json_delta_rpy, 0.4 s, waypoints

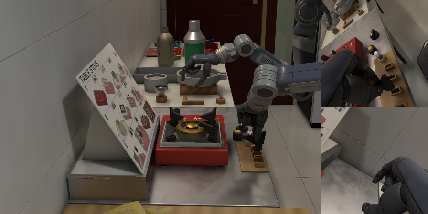R 518 -120 152, 48 9 -87, 88 -2 48, 27, tips 15 18 125, 15 75 125, 6 44 74, -10 40 66, -21 39 60. L 319 251 92, 0 -5 -100, -15 99 -5, 0, tips 15 -38 124, 16 -56 125, 7 -44 63, -10 -41 57, -22 -41 51. Base. Camera 486 1432 605, 9 -94 -34, -100 -8 -3

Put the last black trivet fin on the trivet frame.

{"right": {"position": {"x": -0.3, "y": 0.0, "z": 0.2}, "thumb": {"thumb_x": 0.1, "thumb_y": -0.3, "thumb_z": 0.0}, "index": {"index_x": 0.0, "index_y": 0.1, "index_z": 0.0}, "middle": {"middle_x": 0.0, "middle_y": 0.0, "middle_z": 0.1}, "ring": {"ring_x": 0.0, "ring_y": -0.1, "ring_z": 0.0}, "little": {"little_x": 0.3, "little_y": 0.0, "little_z": 0.1}}, "left": {"position": {"x": 8.8, "y": 0.1, "z": 36.4}, "rotation": {"roll": 1.0, "pitch": 1.2, "yaw": 26.5}, "thumb": {"thumb_x": 2.0, "thumb_y": -16.8, "thumb_z": -6.1}, "index": {"index_x": 2.6, "index_y": 16.5, "index_z": -6.9}, "middle": {"middle_x": 0.0, "middle_y": -0.4, "middle_z": -0.6}, "ring": {"ring_x": 0.1, "ring_y": -1.8, "ring_z": -1.1}, "little": {"little_x": 0.5, "little_y": 0.2, "little_z": 0.2}}, "base": {"forward": 0.0, "left": 0.2, "turn_left": 0.0}}
